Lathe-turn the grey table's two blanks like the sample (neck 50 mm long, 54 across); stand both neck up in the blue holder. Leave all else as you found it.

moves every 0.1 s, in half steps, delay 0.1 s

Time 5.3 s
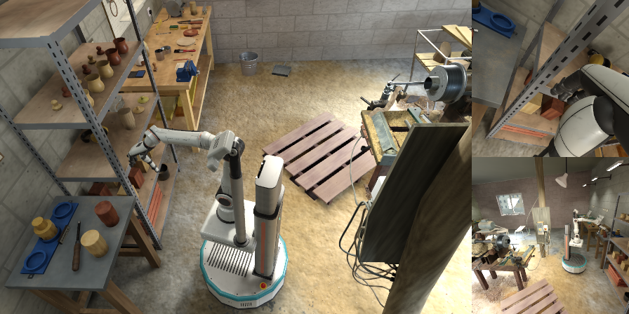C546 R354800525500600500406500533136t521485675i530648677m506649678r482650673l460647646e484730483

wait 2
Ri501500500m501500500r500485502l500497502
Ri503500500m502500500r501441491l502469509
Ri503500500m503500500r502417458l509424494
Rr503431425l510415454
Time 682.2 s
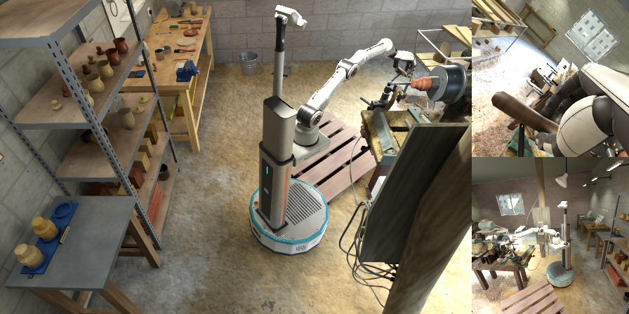C546 R783779710533594494594468512026t521538676i530586678m505585678r483581672l461583655e652726636

hold
hold
hold
hold
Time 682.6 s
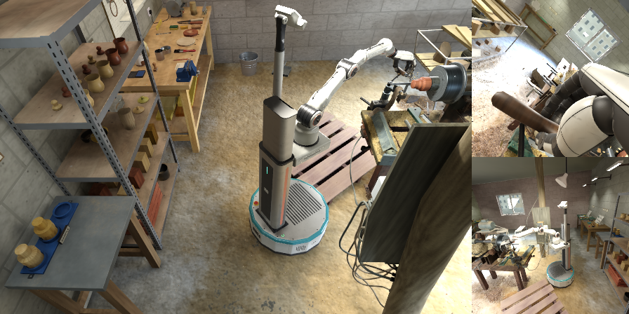C546 R783779710533594494594468512026t521538676i530586678m505585678r483581672l461583655e652726636

hold
hold
R501498488
hold
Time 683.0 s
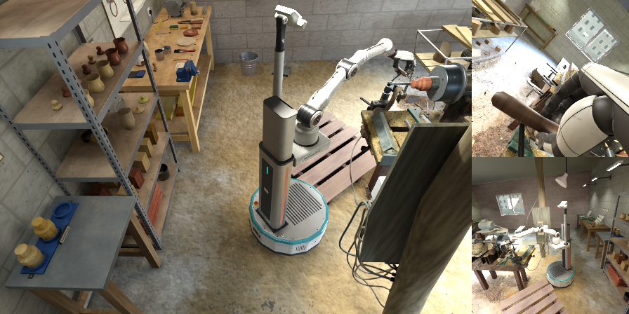C546 R783779710533594494594468512026t521538676i530586678m505585678r483581672l461583655e652726636

hold
hold
hold
hold
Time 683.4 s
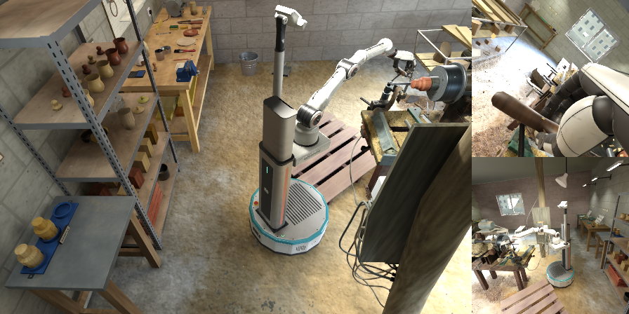C546 R783779710533594494594468512026t521538676i530586678m505585678r483581672l461583655e652726636

hold
hold
hold
hold
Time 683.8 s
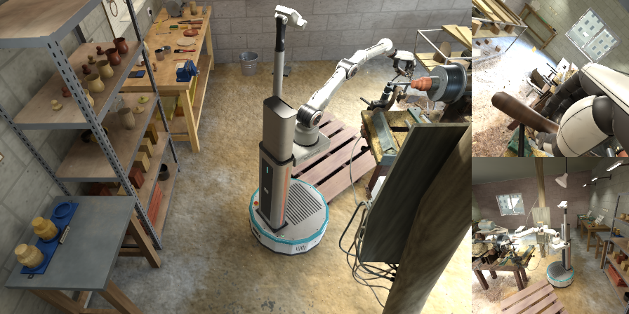C546 R783779710533594494594468512026t521538676i530586678m505585678r483581672l461583655e652726636

hold
hold
hold
hold
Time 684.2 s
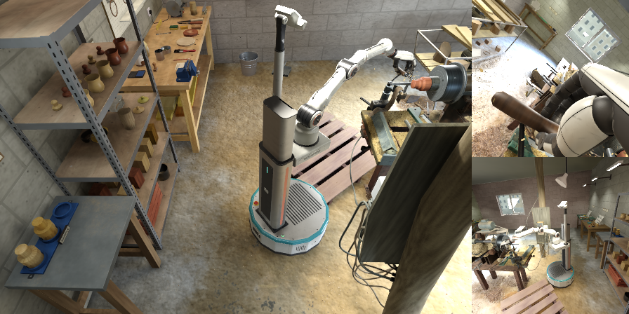C546 R783779710533594494594468512026t521538676i530586678m505585678r483581672l461583655e652726636

hold
hold
hold
hold
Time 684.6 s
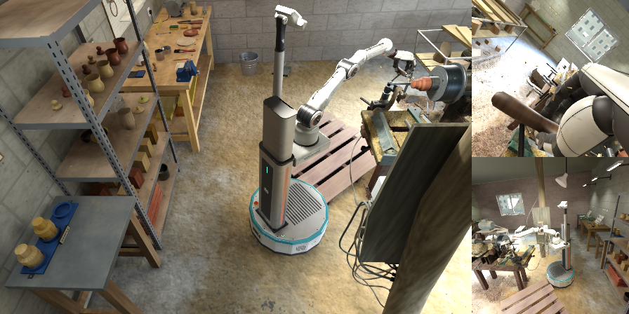C546 R783779710533594494594468512026t521538676i530586678m505585678r483581672l461583655e652726636

R503498487
hold
hold
R500498487
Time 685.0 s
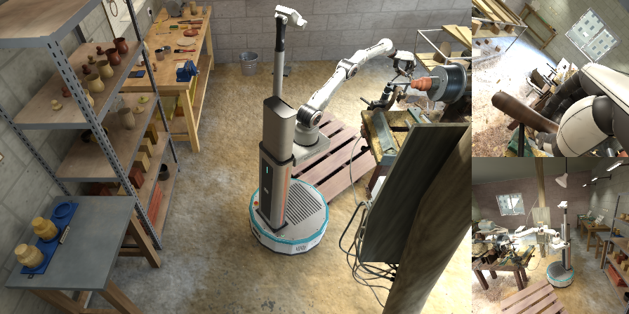C546 R783779710533594494594468512026t521538676i530586678m505585678r483581672l461583655e652726636

hold
hold
R501498488498502501500
hold
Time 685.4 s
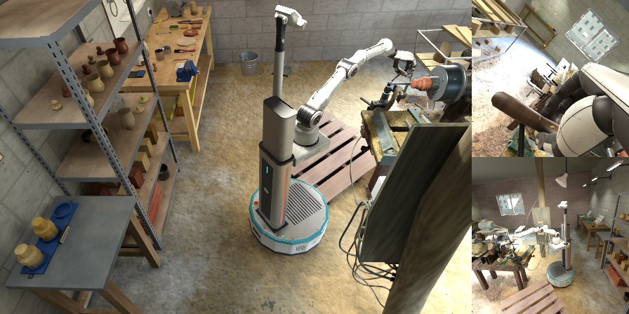C546 R783779710533594494594468512026t521538676i530586678m505585678r483581673l461583655e652726637

hold
hold
hold
hold
